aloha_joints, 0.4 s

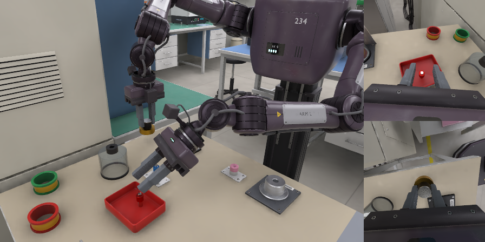R joints 117 35 -130 86 -68 23 -120, 553 -250 71, 0 1 -100, -98 22 0, 28. L joints 50 3 -38 61 -25 -42 -138, 759 -47 73, 73 -37 -58, -45 -89 0, 37. Torso joints 687. Base. Camera 1053 309 437, -69 -57 -44, -64 77 1
[0.879, 0.056, -0.666, 1.071, -0.438, -0.728, -2.414, 0.34, 2.044, 0.616, -2.266, 1.504, -1.183, 0.407, -2.089, 0.25, 0.687, 0.000, 0.000, 0.000]

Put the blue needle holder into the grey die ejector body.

[0.775, 0.057, -0.632, 1.304, -0.548, -0.879, -2.370, 0.34, 2.046, 0.616, -2.265, 1.504, -1.184, 0.408, -2.089, 0.13, 0.686, 0.000, 0.000, 0.000]
